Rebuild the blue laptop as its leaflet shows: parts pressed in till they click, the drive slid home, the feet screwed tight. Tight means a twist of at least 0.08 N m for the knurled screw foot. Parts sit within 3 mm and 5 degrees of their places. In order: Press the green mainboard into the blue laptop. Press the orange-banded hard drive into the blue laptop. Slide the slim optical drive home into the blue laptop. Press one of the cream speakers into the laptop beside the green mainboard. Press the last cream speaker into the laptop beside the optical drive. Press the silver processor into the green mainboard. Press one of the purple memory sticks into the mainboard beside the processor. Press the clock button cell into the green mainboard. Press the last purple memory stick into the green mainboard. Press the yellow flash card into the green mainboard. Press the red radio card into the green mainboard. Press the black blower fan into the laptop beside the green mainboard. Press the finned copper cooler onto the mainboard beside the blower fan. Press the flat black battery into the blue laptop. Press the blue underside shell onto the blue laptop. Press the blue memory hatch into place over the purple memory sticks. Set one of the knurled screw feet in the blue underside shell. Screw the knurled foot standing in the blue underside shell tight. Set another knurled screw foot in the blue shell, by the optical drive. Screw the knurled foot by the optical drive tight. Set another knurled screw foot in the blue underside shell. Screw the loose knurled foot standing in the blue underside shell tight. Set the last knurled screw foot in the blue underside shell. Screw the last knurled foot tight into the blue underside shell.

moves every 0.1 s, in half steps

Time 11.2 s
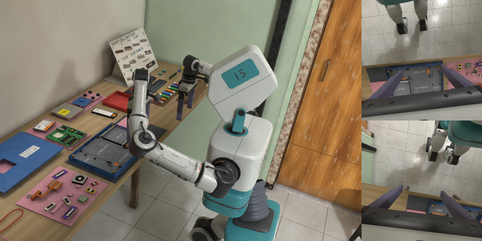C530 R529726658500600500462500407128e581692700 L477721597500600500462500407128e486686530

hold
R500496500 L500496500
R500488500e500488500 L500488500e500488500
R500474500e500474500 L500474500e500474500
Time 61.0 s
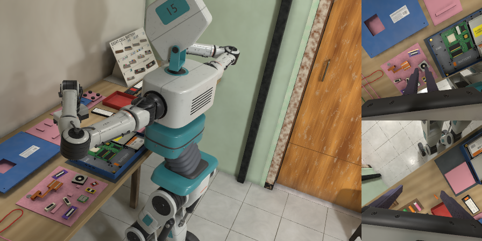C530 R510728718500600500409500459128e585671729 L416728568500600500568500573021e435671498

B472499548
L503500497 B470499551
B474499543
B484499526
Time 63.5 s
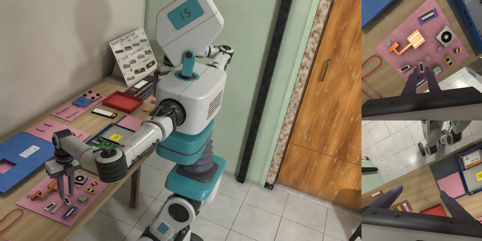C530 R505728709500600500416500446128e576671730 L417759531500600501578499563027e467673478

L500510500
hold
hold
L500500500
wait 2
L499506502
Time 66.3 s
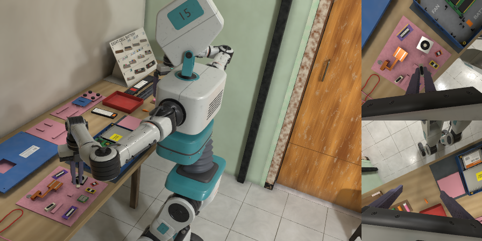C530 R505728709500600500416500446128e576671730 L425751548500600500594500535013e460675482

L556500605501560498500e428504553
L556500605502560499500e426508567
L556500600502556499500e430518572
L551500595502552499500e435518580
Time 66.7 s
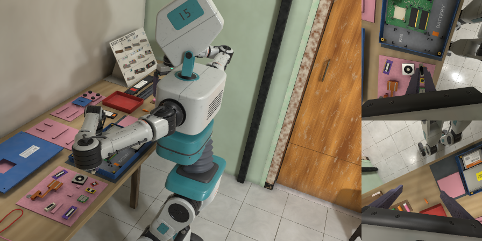C530 R505728709500600500416500446128e576671730 L438751570500600500600500491013e444677496

L544504582502546499500e443510578
L537510570500540500500
L528520551500530500500
L518528532502518499500
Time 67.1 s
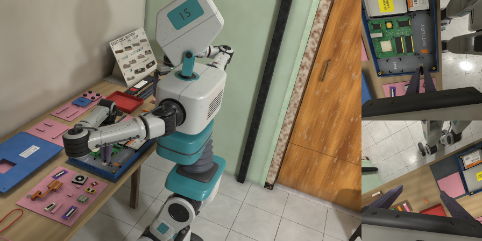C530 R505728709500600500416500446128e576671730 L446754586500600499592499461013e433680512

L509528513502508499500
L501522504
L500512500
hold
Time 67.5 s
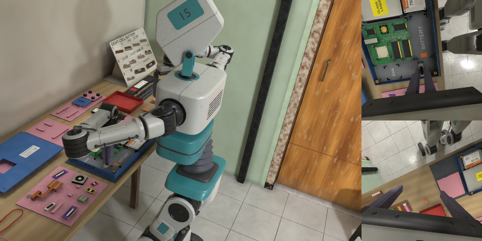C530 R505728709500600500416500446128e576671730 L447759588501600500591499458013e433682514

hold
hold
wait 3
L500504500
L499510502499498502500
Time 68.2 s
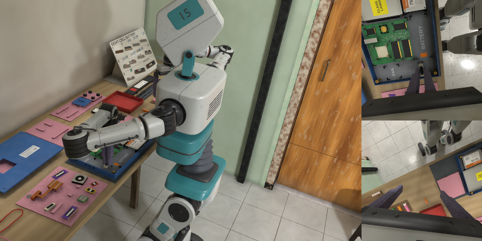C530 R505728709500600500416500446128e576671730 L447759588501600500591500458013e433682514

L499514502
L500514500
L501514498
L500512500
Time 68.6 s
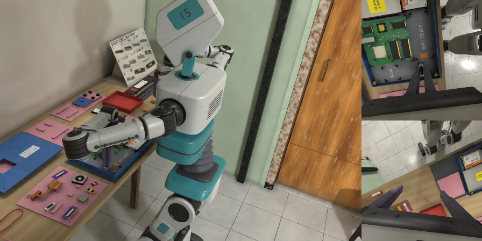C530 R505728709500600500416500446128e576671730 L447762588500600500591500459013e433684515

L498508499
L498506499
L500506500
L500506500
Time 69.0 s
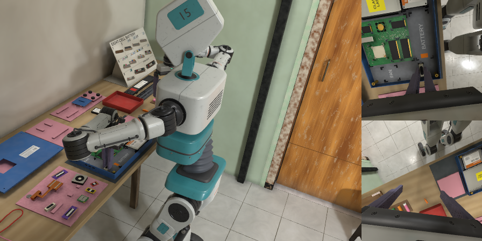C530 R505728709500600500416500446128e576671730 L447763588500600500591500459013e433685515

hold
hold
L500500500
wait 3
L500500500500500500514
L500500500500500500507
hold
hold
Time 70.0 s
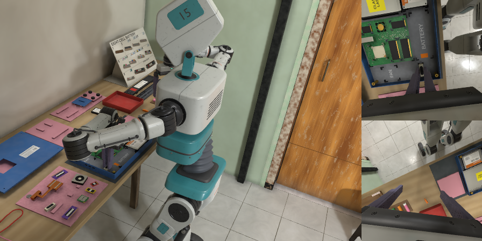C530 R505728709500600500416500446128e576671730 L447763588500600500591500459013e433685514

hold
hold
hold
hold
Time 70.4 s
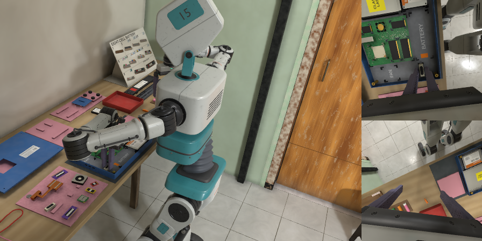C530 R505728709500600500416500446128e576671730 L447763588500600500591500459020e433685514

hold
hold
L500496500
L500484500
L497468497500496500500
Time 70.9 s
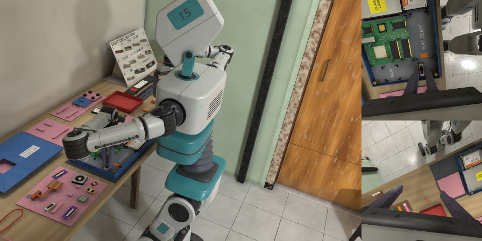C530 R505728709500600500416500446128e576671730 L447761588500600500591500459020e433684514

L488452484500490500500
L477450463500478500536
L458466433498460499500
L443484412498446499500
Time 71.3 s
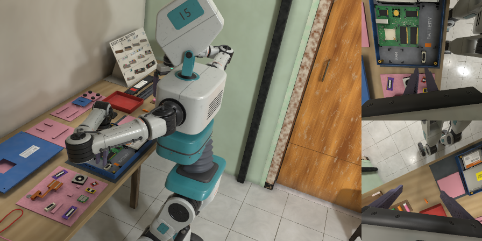C530 R505728709500600500416500446128e577671730 L440752577500600500598500481030e438679504

L436494402500440500500
L434500401500440500500
L436502400500438500500
L436500400500438500500
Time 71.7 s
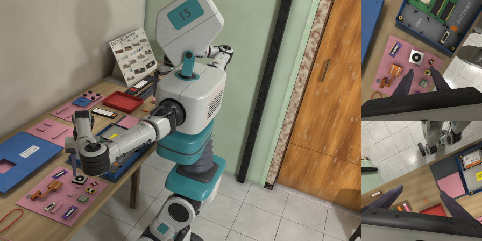C530 R505728709500600500416500446128e577671730 L426752555500600501596500528056e453676487

L434500399500440500500
L436500402498440499500
L438500406498442499500
L443502414499448502500
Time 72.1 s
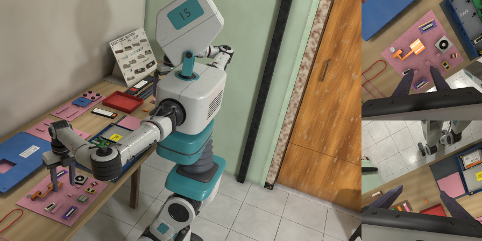C530 R505728709500600500416500446128e577671730 L412752534501600501575499567056e462674480

L452508425499454502500
L463516440499464502500
L474528460498476501500
L485534477498486501500
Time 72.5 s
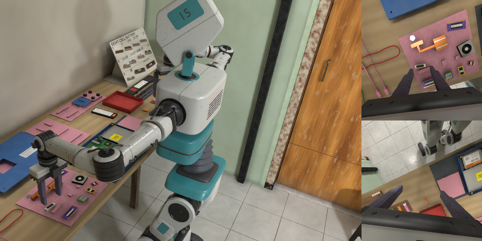C530 R505728709500600500416500446128e577671730 L404756522500600501556499583056e465673479

L494528492
L498520499
hold
L500502500
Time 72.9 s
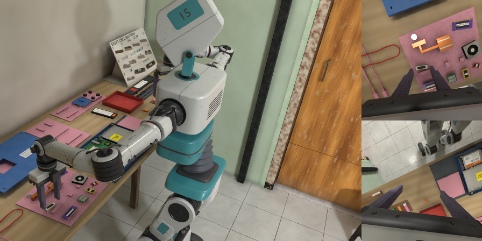C530 R505728709500600500416500446128e576671730 L404760522500600501555500583056e464674479

hold
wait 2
L500506500
L500512500501498498500
L500516500
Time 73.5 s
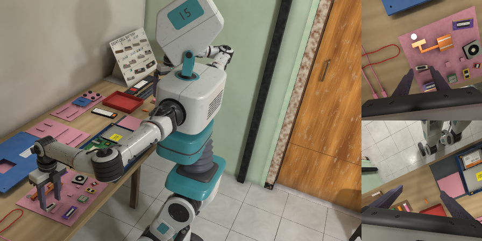C530 R505728709500600500416500446128e576671730 L404761522500600501555499584056e463674480

L500518500
L500516500
L500512500
L500508500
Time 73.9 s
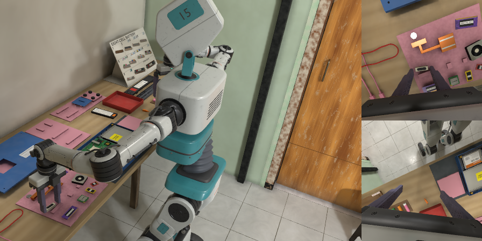C530 R505728709500600500416500446128e576671730 L404764522501600501555499584056e463675480

L500504500500500500476
L500502500
hold
hold
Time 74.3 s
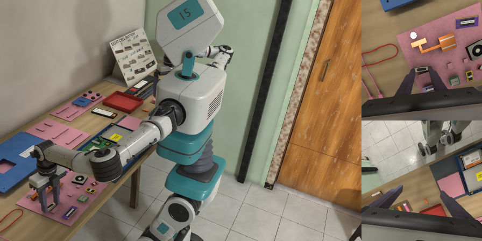C530 R505728709500600500416500446128e576671730 L404765522501600501555499584043e462675480

hold
hold
L500498500
L500484500
L499464502
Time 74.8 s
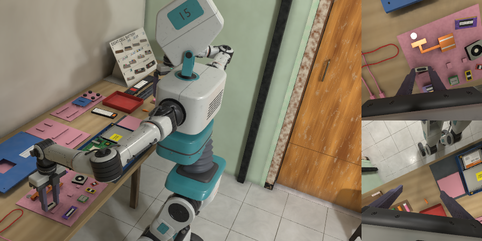C530 R505728709500600500416500446128e576671730 L404763522500600501555499584043e463675480

L503444511
L507436529
L514454564500498500500
L520478601498496499500e456502525
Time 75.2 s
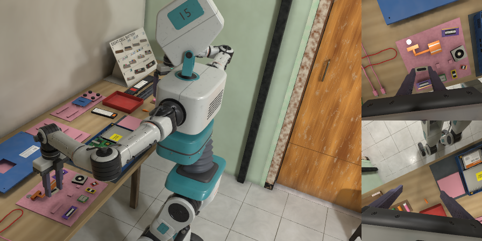C530 R505728709500600500416500446128e576671730 L406752532500600501554500584043e462674480

L523492620498496499500e439504539
L524498623
L526502623502496499500
L526500623
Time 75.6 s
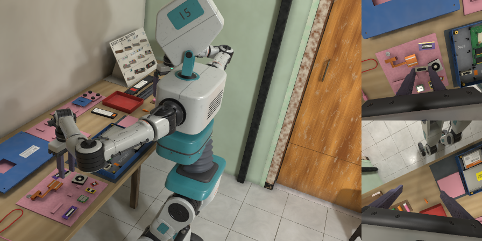C530 R505728709500600500416500446128e576671730 L412751559500600500551500586043e448676491

L526500623502496501500
L526500623e435504588
L526500623500496500500e439504595
L524500623502496501500e447510602
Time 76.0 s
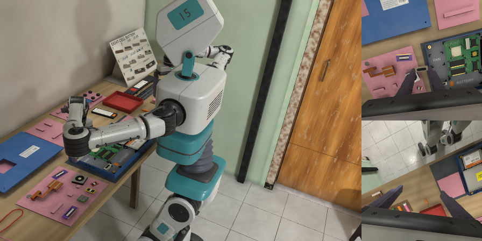C530 R505728709500600500416500446128e576671730 L418751586500600500549500587043e434678510

L526500623502496501500e456514608
L524500623502496501500e464506608
L524500623502496501500e473504613
L526500623
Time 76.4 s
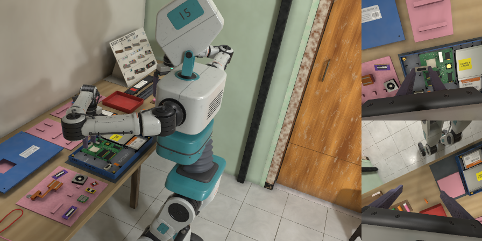C530 R505728709500600500416500446128e576671730 L423751613500600500546500589043e426679535

L526500623502496501500
L524500623
L523500620502496501500
L523500614
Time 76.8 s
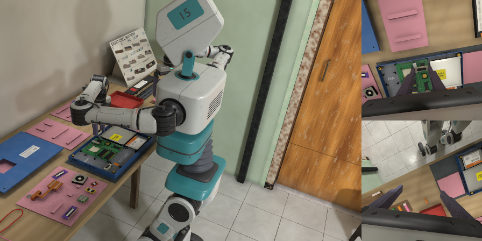C530 R505728709500600500416500446128e576671730 L429751640501600500544500590043e427681562

L520502601501498502500
L516506585503498503500
L510518563
L505530541502498501500
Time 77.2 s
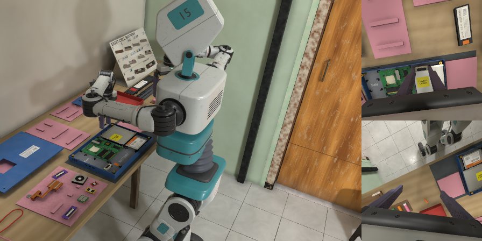C530 R505728709500600500416500446128e576671730 L433754657500600500542500591043e433682580

L503530519
L500522506
L498512499
hold
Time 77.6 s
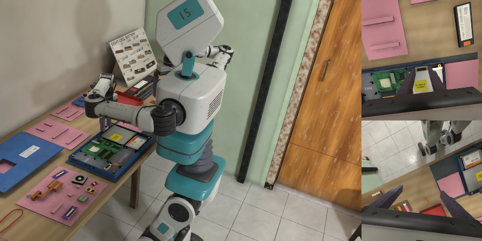C530 R505728709500600500416500446128e576671730 L433758658500600501542499591043e435684583

hold
L500500500
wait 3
L500504500498500499500
L500510500
L500514500
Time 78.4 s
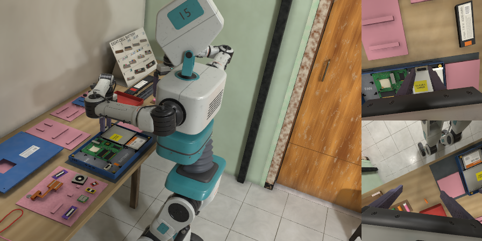C530 R505728709500600500416500446128e577671730 L433759658500600500542500591043e435685583

L500514500
L500514500
L500512500
L500508500
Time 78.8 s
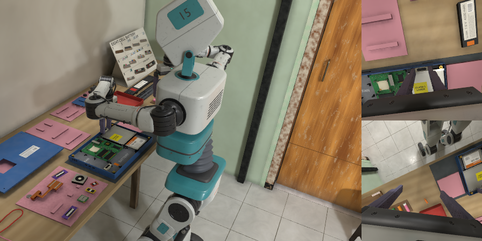C530 R505728709500600500416500446128e576671730 L433762658500600500542500591043e436686584

L500506500
hold
L500502500500500500515
L500502500500500500507
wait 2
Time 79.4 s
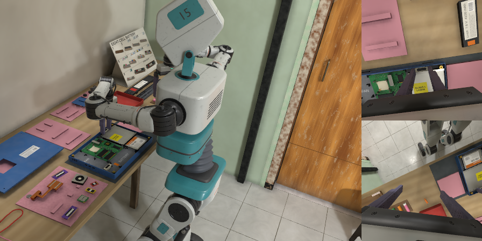C530 R505728709500600500416500446128e576671730 L433762658500600500542500591051e436686584

hold
hold
hold
L500498500
L500492500
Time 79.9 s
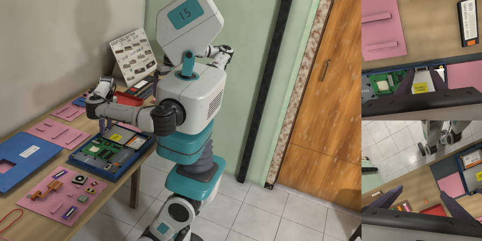C530 R505728709500600500416500446128e576671730 L433762658500600500542500591050e436686584

L500490500
L500494500502500501500
hold
hold
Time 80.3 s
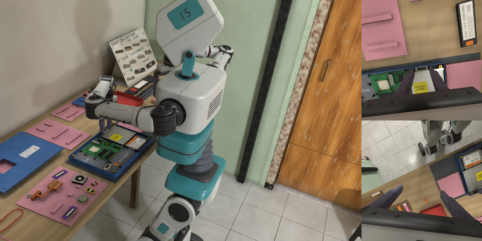C530 R505728709500600500416500446128e576671730 L433761658500600501542499591050e435686583

hold
L500500500500500500464
hold
hold
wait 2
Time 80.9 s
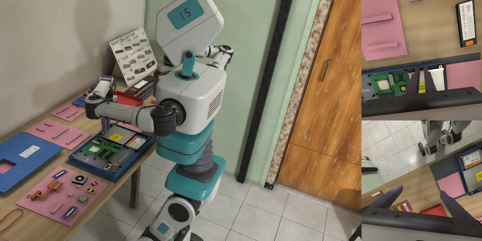C530 R505728709500600500416500446128e576671730 L433761658500600501542499591014e435686583

hold
L500502500
L500506500
L500510500
L500508500
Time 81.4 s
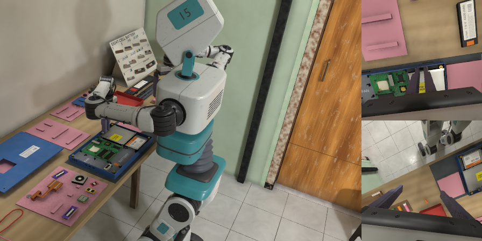C530 R505728709500600500416500446128e576671730 L433762658500600501542499591014e435686583

L500506500
L500506500
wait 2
L500492500
L499474496
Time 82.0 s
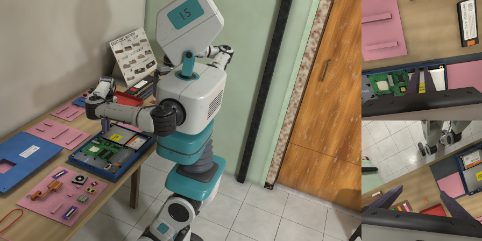C530 R505728709500600500416500446128e577671730 L433762658500600501542500591014e435686583

L499454481
L500448461500500500533
L499462427500498500500
L499482398
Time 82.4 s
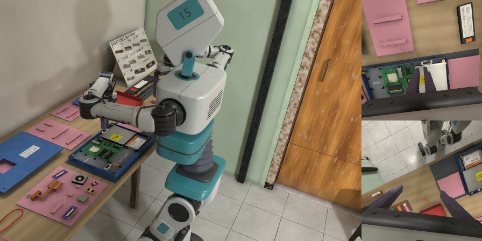C530 R505728709500600500416499446128e577671730 L433753649499600501541499591015e430682573

L497494383
L498498377
L501500376499498498500
L500502378
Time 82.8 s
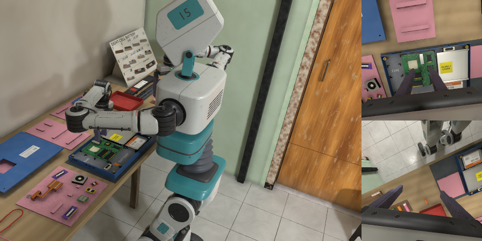C530 R505728709500600500416499446128e577671730 L432752623499600502541499591047e425681547

L498502377
L498502377498498499500
L498502377
L499502375
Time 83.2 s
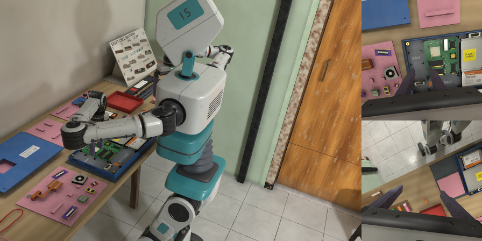C530 R505728709500600500416499446128e577671730 L432752596499600502539499592047e430680520

L499500375
L498500377496498499500e566478389
L498502377
L500502378499498498500
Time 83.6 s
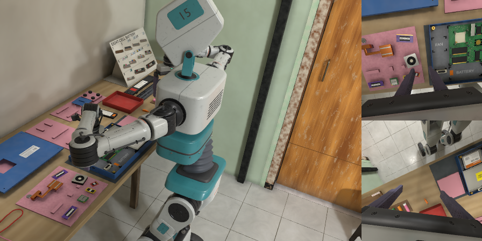C530 R505728709500600500416499446128e577671730 L432752569499600501539499592047e445676495

L499502382
L499500390
L499504404
L499512419498498499500
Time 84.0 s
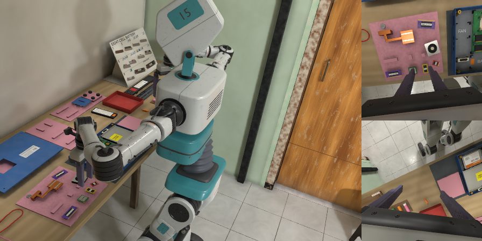C530 R505728709500600500416499446128e577671730 L432752545500600502538499592047e466673478

L499526442
L499534466
L498532485
L499524496
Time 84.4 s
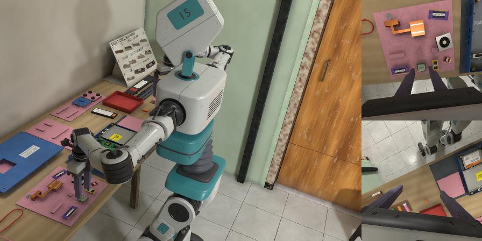C530 R505728709500600500416500446128e577671730 L431758537500600501537499593047e472672475

L500512500
hold
hold
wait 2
L500506500
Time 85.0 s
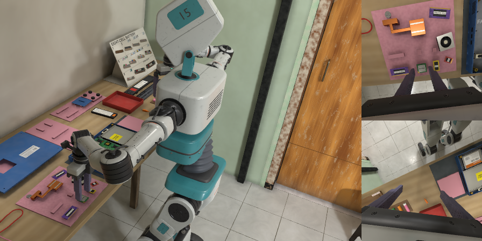C530 R505728709500600500416500446128e576671730 L431760537500600501537499593047e471672476

L499512502498498501500
L499518502
L500520500
L501516498
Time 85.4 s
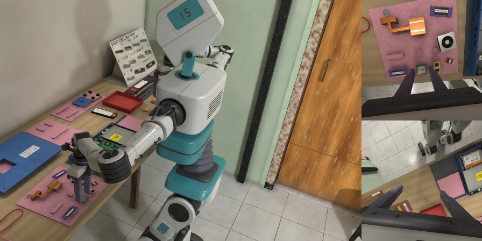C530 R505728709500600500416500446128e576671730 L431763537500600500536501593047e469673476

L500512500
L500508500
L500504500500500500476
hold
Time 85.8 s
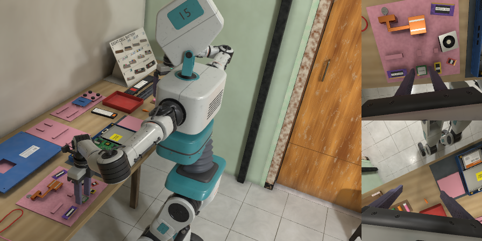C530 R505728709500600500416500446128e576671730 L431765537499600500536501593047e469673477

hold
hold
hold
hold
L500498500
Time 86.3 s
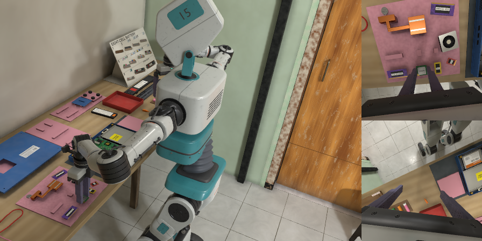C530 R505728709500600500416500446128e576671730 L431765537499600500536501593034e469673477

L500484500
L499468502
L500452516
L497446534
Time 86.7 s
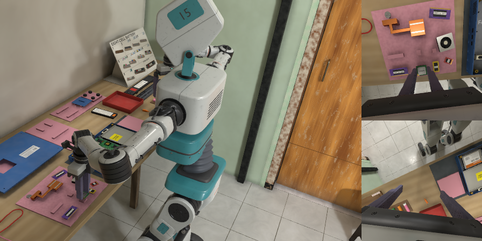C530 R505728709500600500416500446128e576671730 L431759538499600500536500593034e470672476

L496462569501502498500
L493482602
L491496618500502500500e395518573
L493500623500504500500
